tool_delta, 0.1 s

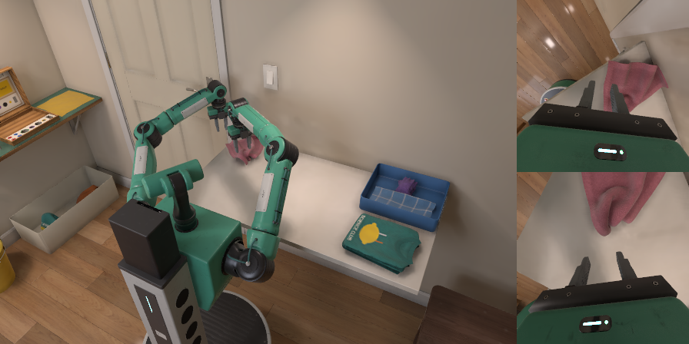R -126 1050 1484, 1 100 -1, 90 0 43, 51. L -234 1047 1656, 0 100 2, 95 0 30, 30. Base. Camera 1952, -3 63 78, 100 5 0

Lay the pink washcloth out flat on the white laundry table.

R505500507500503502500 L502503509499500500500 B500500500
